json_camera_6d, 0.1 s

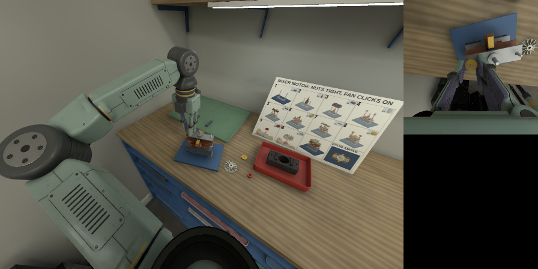R -53 -24 546, 0 74 67, 87 33 -36, 22. Base. Head 3 42. Camera 1350, 0 -74 -67
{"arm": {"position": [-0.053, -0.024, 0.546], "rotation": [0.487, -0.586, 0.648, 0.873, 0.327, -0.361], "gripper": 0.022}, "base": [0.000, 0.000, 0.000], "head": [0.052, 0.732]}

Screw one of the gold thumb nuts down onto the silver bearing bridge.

{"arm": {"position": [-0.052, -0.024, 0.546], "rotation": [0.863, -0.340, 0.374, 0.505, 0.578, -0.641], "gripper": 0.013}, "base": [0.000, 0.000, 0.000], "head": [0.052, 0.732]}
